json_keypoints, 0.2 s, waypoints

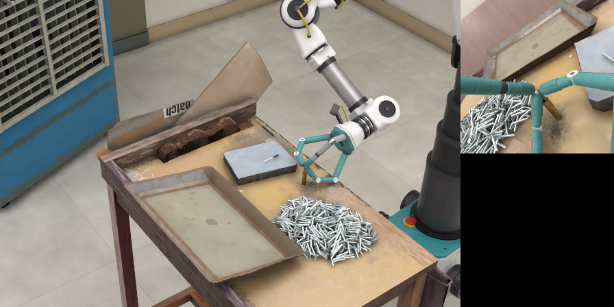R 597 -77 54, 98 -4 -20, -19 -46 -87, 7, tips 0 -10 167, 9 5 167, -8 4 167. Camera 1634 911 1225, -50 -61 -62, -77 64 1
{"arm": {"points": [479.5, -71.6, 77.8, 599.6, -70.5, 65.6, 594.4, -82.6, 42.6], "thumb": [0.0, -9.8, 166.6], "index": [8.6, 4.9, 166.8], "middle": [-8.3, 4.4, 167.1]}}

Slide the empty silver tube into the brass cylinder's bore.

{"arm": {"points": [479.6, -71.8, 77.6, 600.3, -69.4, 68.1, 593.9, -84.3, 39.7], "thumb": [0.0, -13.1, 167.9], "index": [10.3, 6.0, 167.5], "middle": [-10.6, 6.1, 167.7]}}
